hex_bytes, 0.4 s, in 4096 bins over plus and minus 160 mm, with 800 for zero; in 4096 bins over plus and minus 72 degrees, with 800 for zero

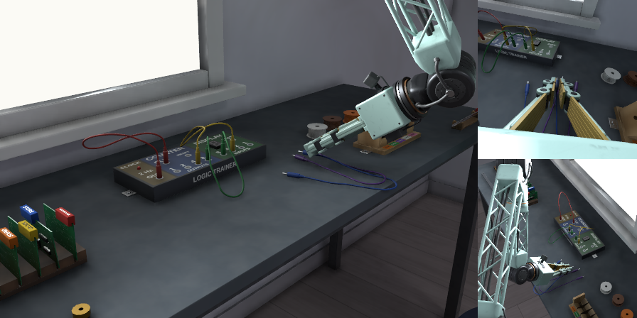R 178 416 1108, -66 58 48, 59 1 80, 9. Camera 466, 0 37 93, 100 1 0

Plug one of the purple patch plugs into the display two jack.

6ED93077F73F7FC892FFF
